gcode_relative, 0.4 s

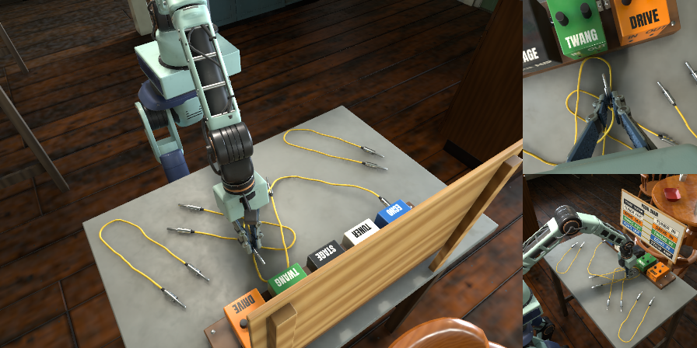R 631 -139 58, 17 0 -99, -3 -100 0, 12. Base. Camera 1004 -338 769, -56 35 -75, 55 83 -2

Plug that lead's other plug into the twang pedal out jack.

G91 G1 X11.4 Y-2.8 Z0.5 A0.0 B0.0 C0.0 S0.0
